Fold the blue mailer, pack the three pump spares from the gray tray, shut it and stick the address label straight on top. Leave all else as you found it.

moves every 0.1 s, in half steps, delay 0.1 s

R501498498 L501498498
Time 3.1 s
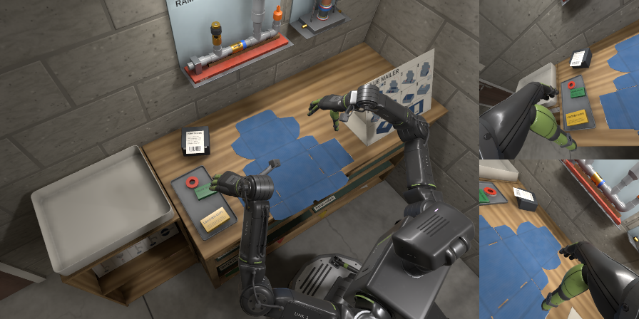C558 R581737442500600500423500563096t515488623i521606624m504606625r487607622l472604602e662733429 L496733366499600500576500435096t515512623i521394624m504394625r487393622l472396602e513728287

R501494498 L501494498
R499486497e500488500 L500486496e500488500
R500474496e500476500 L500476496e498476499
R500462496e500464500 L499464497e498466499
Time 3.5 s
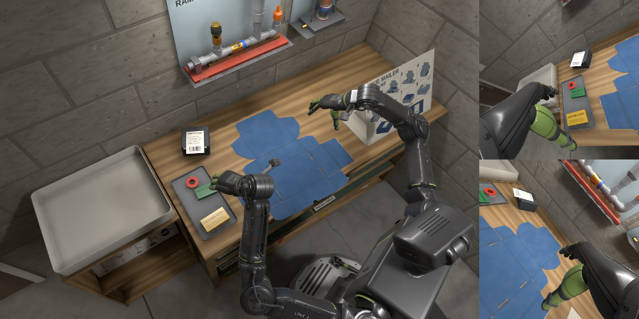C558 R581735442500600499423500563096t515488623i521606624m504606625r487607622l472604602e662732429 L496731366499600500576500435096t515512623i521394624m504394625r487393622l472396602e513727287

R501454498e498458499 L501456498e501458503
R501446498e494454498 L501446498e504452505
R502450497e496458500 L502450497e502456504
R500456496e497460501 L502456497e499460502
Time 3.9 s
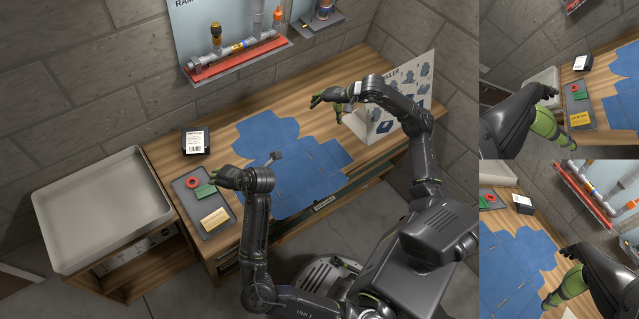C558 R581725442500600499423500563096t515488623i521606624m504606625r487607622l472604602e661723429 L496721366500600500576500435096t515512623i521394624m504394625r487393622l472396602e513718287

R499456497e500458500 L499456497e500458500
R499458497e500458500 L499458497e500460500
R501458498e500460500 L499458497e500460500
R501456498e497460501 L502456497e500460500
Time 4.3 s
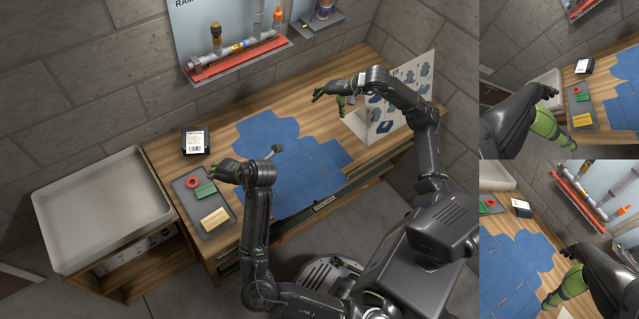C558 R581715442500600499423500563096t515488623i521606624m504606625r487607622l472604602e661712429 L496711366500600500576500435096t515512623i521394624m504394625r487393622l472396602e513707287

R502454497e497458501 L502456497e500460500
R500456496e500458500 L501456498e500460500
R499456497e500458500 L499458497e500460500
R499456497e498458499 L499456497e500458500
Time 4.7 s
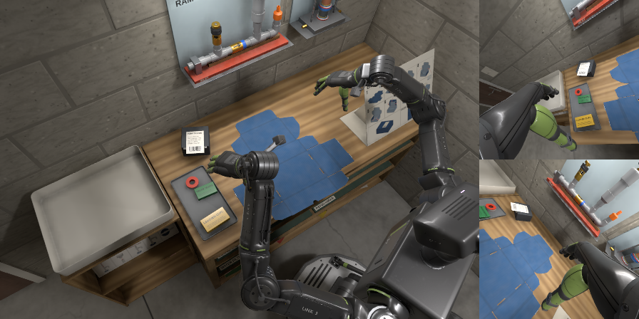C558 R581707442500600499423500563096t515488623i521606624m504606625r487607622l472604602e661705429 L496703366500600500576500435096t515512623i521394624m504394625r487393622l472396602e513700287

R502458497e500460500 L500458496e500460500
R502460497e500462500 L502460497e500462500
R502458497e497462501 L502460497e499464502
R499458497e497460501 L501458498e499462502
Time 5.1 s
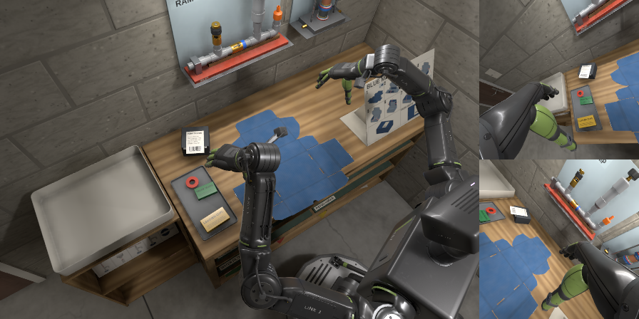C558 R581698442500600499423500563096t515488623i521606624m504606625r487607622l472604602e661696429 L496694366499600500576500435096t515512623i521394624m504394625r487393622l472396602e513691287

R499464497e502460501 L501464498e498462499
R501474498e504470500 L499474497e498472496
R502486497 L500486496e498486499
hold
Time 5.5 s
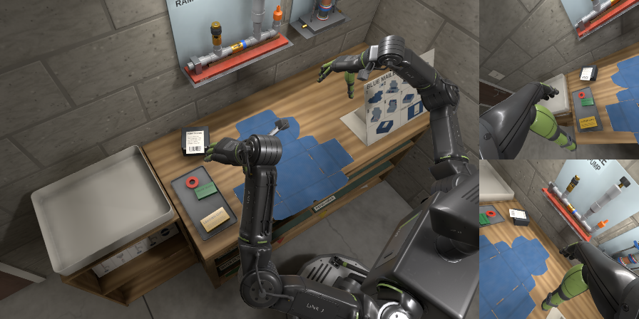C558 R581692442500600499423500563096t515488623i521606624m504606625r487607622l472604602e662688429 L496688366499600500576500435096t515512623i521394624m504394625r487393622l472396602e513683287

hold
hold
hold
hold
B500500495
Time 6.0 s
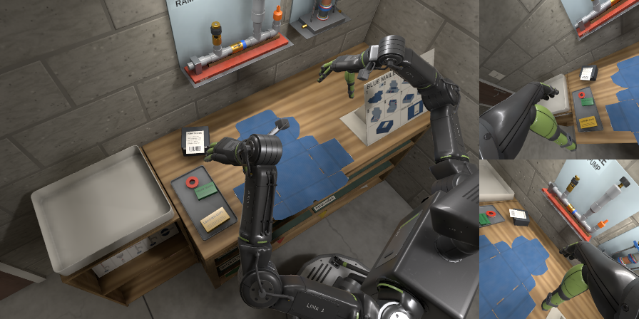C558 R581692442500600499423500563096t515488623i521606624m504606625r487607622l472604602e662687429 L496687366500600500576500435096t515512623i521394624m504394625r487393622l472396602e513683287

B502498481
B503497464
B504496449
B505495439
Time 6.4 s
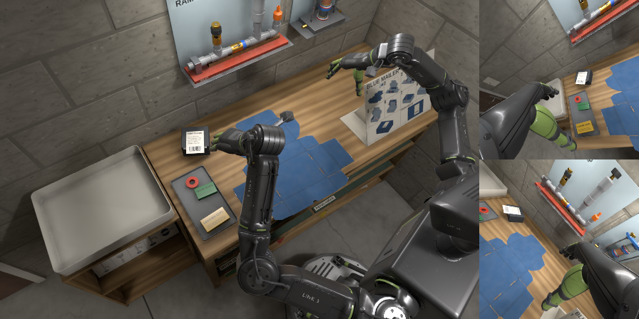C558 R591692446500600500428500569096t515488623i521606624m504606625r487607622l472604602e669687428 L501687376500600500571500430096t515512623i521394624m504394625r487393622l472396602e512683294

B505494436
B505495439
B504496450
L498498493 B503497463
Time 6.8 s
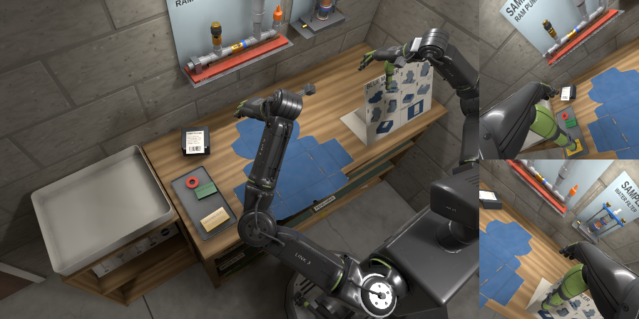C558 R619692455500600499442500581096t515488623i521606624m504606625r487607622l472604602e691687422 L518687403499600500557500418096t515512623i521394624m504394625r487393622l472396602e512683319

B501498481
hold
hold
hold
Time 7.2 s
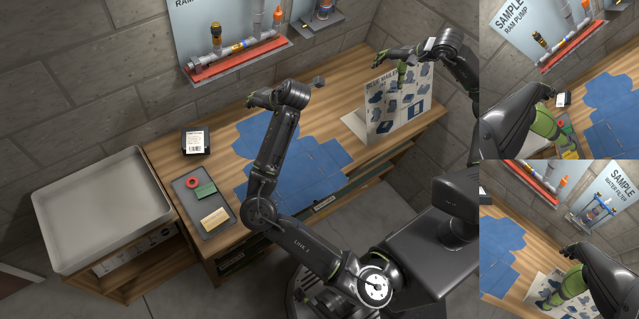C558 R626692455500600499446500584096t515488623i521606624m504606625r487607622l472604602e700687418 L523687409499600500553500415096t515512623i521394624m504394625r487393622l472396602e514683328

hold
hold
hold
hold
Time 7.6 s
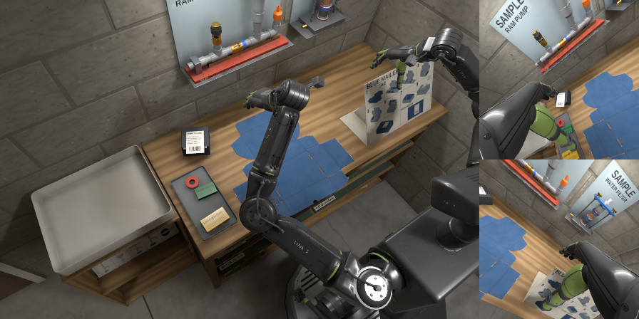C558 R626692455500600499446500584096t515488623i521606624m504606625r487607622l472604602e699687418 L522688409500600500553500415096t515512623i521394624m504394625r487393622l472396602e514683328

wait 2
E510507
E532522
E557538
E567544
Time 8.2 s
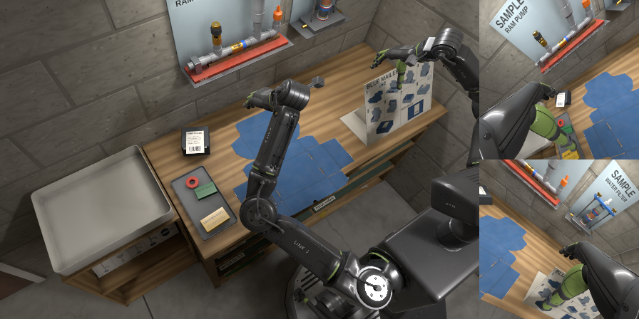C558 R626692455500600499446500584096t515488623i521606624m504606625r487607622l472604602e700687418 L522688409499600500553500415096t515512623i521394624m504394625r487393622l472396602e514683328

E555536
hold
hold
hold
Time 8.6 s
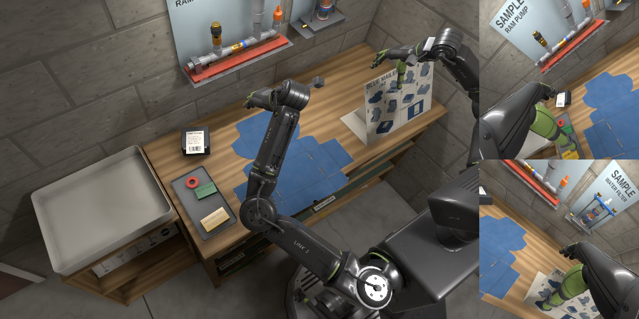C558 R626692455500600499446500584096t515488623i521606624m504606625r487607622l472604602e700687418 L522687409500600500553500415096t515512623i521394624m504394625r487393622l472396602e514683328

hold
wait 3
L499500497
L497510501
L495526504498500499500
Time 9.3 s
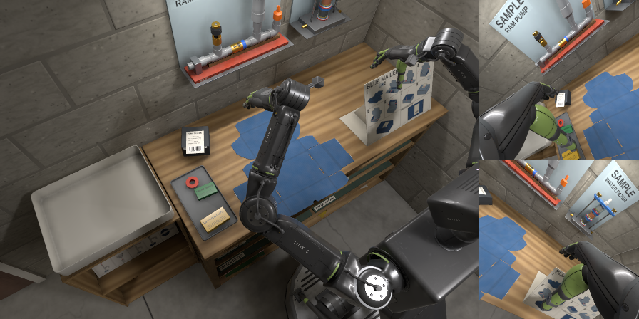C558 R626692455500600499446500584096t515488623i521606624m504606625r487607622l472604602e700687419 L522688409500600500553500415096t515512623i521394624m504394625r487393622l472396602e514683328

R499498497 L490544508496502500500e499536513
L486560510496502500500e498552518
L485576512496502500500e495562511
L485590512496502500500e496570510
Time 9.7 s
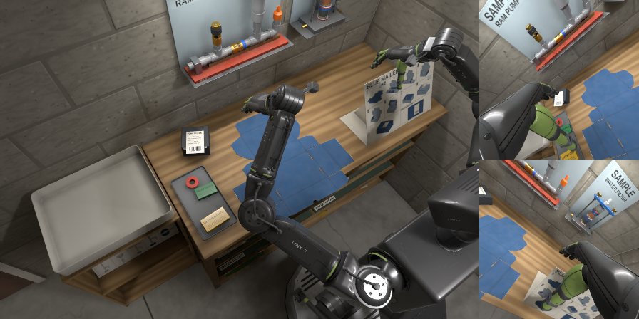C558 R626692455500600499446500584096t515488623i521606624m504606625r487607622l472604602e699687419 L520697411500600497552498415096t515512623i521394624m504394625r487393622l472396602e513690330

L485604509493502500500e497582508
L485616505491502499500e504592505
L484622499491502499500e507596500
L485626493491502499500e509598489
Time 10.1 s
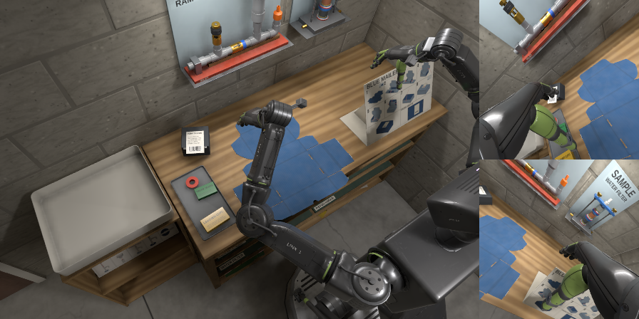C558 R626692455500600499446500584096t515488623i521606624m504606625r487607622l472604602e699687419 L517719413500600492551493414096t515512623i521394624m504394625r487393622l472396602e513707331

L488630485491500499500e512598484
L491624477493500500500e516592479
L490618470491498499500e519588474
L493612467490498501500e523580472
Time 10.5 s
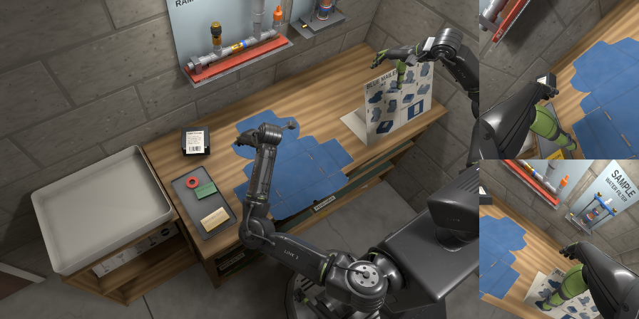C558 R626692455500600499446500584096t515488623i521606624m504606625r487607622l472604602e700687418 L515747411501599486550487414096t515512623i521394624m504394625r487393622l472396602e515728328

L496600465492498502500e523570472
L498584466493498500500e520558472
L497570467493498500500e519548477
L498552473494498501500e516536482
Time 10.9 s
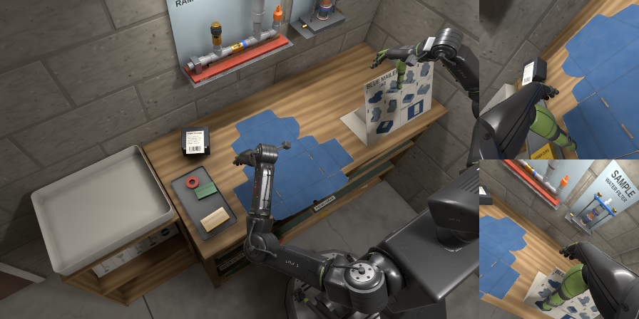C558 R626692455500600499446500584096t515488623i521606624m504606625r487607622l472604602e700687418 L513770404501598479552482416096t515512623i521394624m504394625r487393622l472396602e520744321

L501536479e511524486
L500518488497500501500e506512494
hold
hold
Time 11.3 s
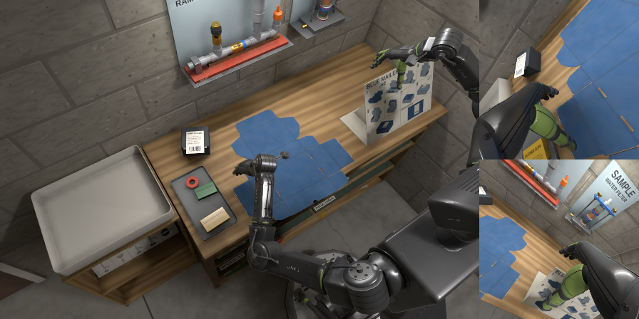C558 R626692455500600499446500584096t515488623i521606624m504606625r487607622l472604602e700687419 L513778399501597476552479417096t515512623i521394624m504394625r487393622l472396602e522750318

hold
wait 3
L500496496
hold
hold
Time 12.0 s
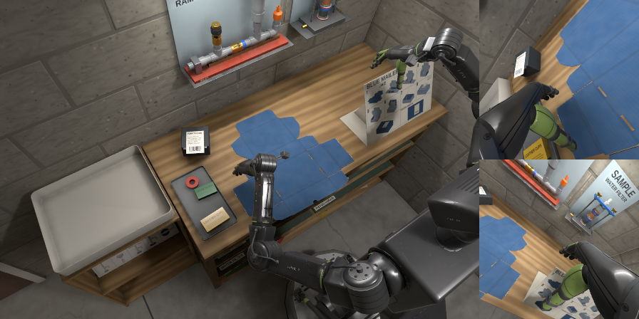C558 R626692455500600499446500584096t515488623i521606624m504606625r487607622l472604602e699687419 L513778399501597476552479417096t515512623i521394624m504394625r487393622l472396602e522750318

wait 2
R498498496499500502500
R493500493497502505500
R488502493496504510500
R485502490494504513500
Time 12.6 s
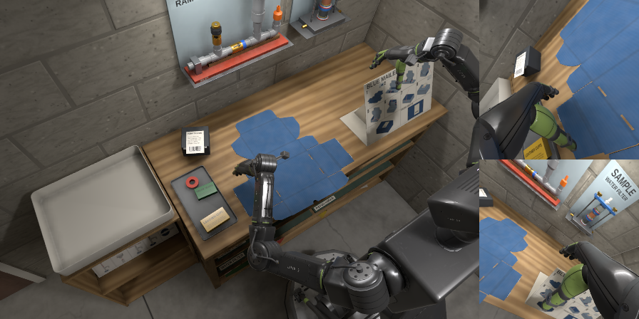C558 R625692455497600498447500585096t515488623i521606624m504606625r487607622l472604602e699688419 L513778399501597476552479417096t515512623i521394624m504394625r487393622l472396602e522750318

R481502488490506515500
R478502486488506519500
R473502483486508522500e506504499
R471502479485510524500
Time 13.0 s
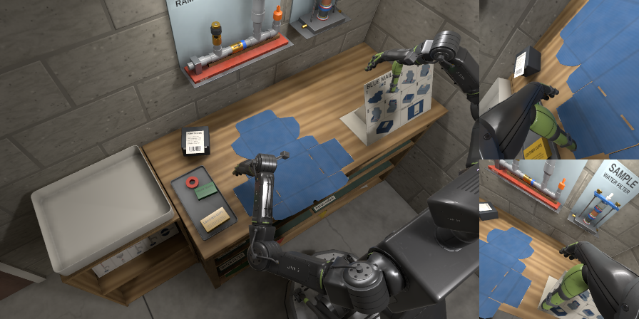C558 R620693452484598491450500587096t515488623i521606624m504606625r487607622l472604602e700690419 L513778399501597476552479417096t515512623i521394624m504394625r487393622l472396602e522750318

R467502477481510526500
R466502476476512530500
R465500473472514532500
R464496470467514534500e508512498
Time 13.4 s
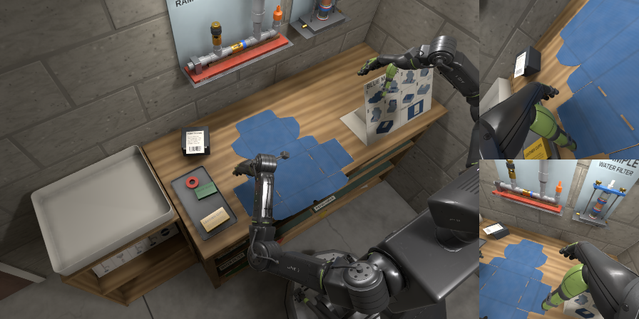C558 R612694447463590478458505590096t515488623i521606624m504606625r487607622l472604602e701692419 L513778399501597476552479417096t515512623i521394624m504394625r487393622l472396602e522750318

R462492467463514536500
R463490465460516536500
R466488464454518535500
R468482465448520538500
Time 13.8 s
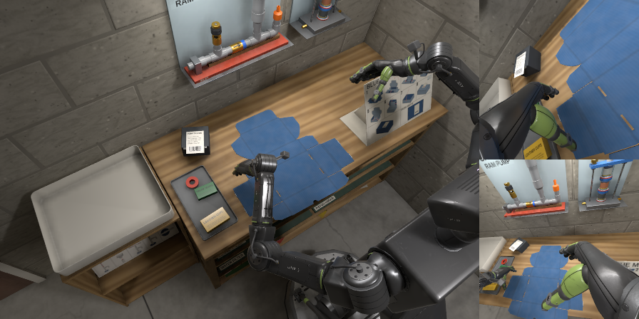C558 R603692440439568460465522591096t515488623i521606624m504606625r487607622l472604602e703695418 L513778399501597476552479417096t515512623i521394624m504394625r487393622l472396602e522750318

R469478466443520537500e512518496
R472476466439518537500e516514494
R476472466433518535500e512520496
R480470471426520534500e513518494
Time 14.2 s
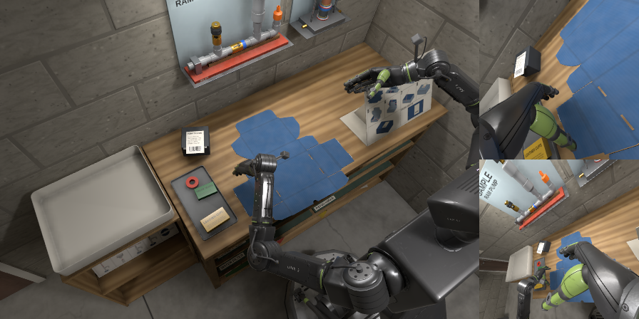C558 R596685432418527449468551579096t515488623i521606624m504606625r487607622l472604602e706699417 L513778399501597476552479417096t515512623i521394624m504394625r487393622l472396602e522750318

R484468476422518534500e516520494
R491468480416518532500
R494468484410516531500
R496470491407514531500
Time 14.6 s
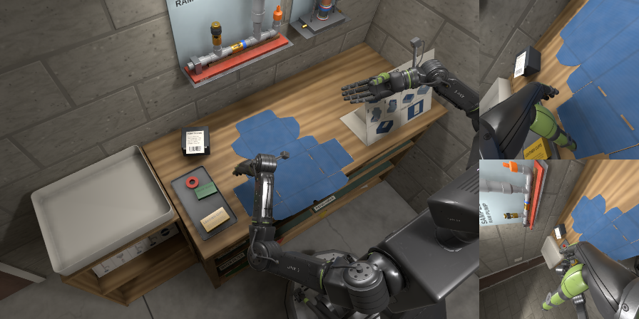C558 R593677428411477460460582542096t515488623i521606624m504606625r487607622l472604602e709703416 L513778399501597476552479417096t515512623i521394624m504394625r487393622l472396602e522750318

R494474498401512532500
R487478506397508536500e498530499
R476488516403506541500e481542507
R469500523417506542500e469548511
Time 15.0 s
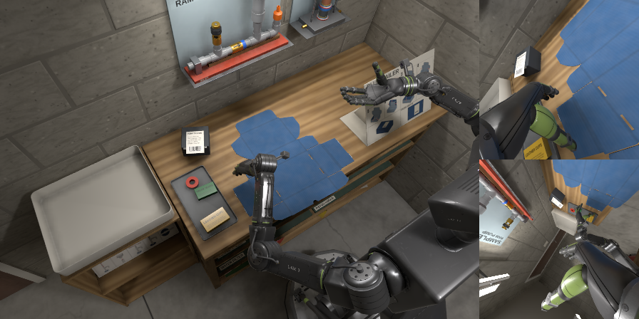C558 R591670431421439500440578483096t515488623i521606624m504606625r487607622l472604602e711708415 L513778399501597476552479417096t515512623i521394624m504394625r487393622l472396602e522750318

R466510528427508544500e462556511
R471518534434512544500
R479532537437514543500
R488542537437516543500e456572498
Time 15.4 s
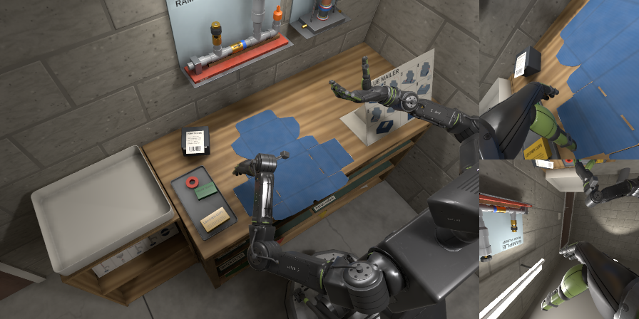C558 R585673440444429543419536455096t515488623i521606624m504606625r487607622l472604602e704719417 L513778399501597476552479417096t515512623i521394624m504394625r487393622l472396602e522750318

R499552539436518545500e458570492
R509564539436520545500e459572486
R517578537436522542500e463574479
R525590535436524542500e465572473
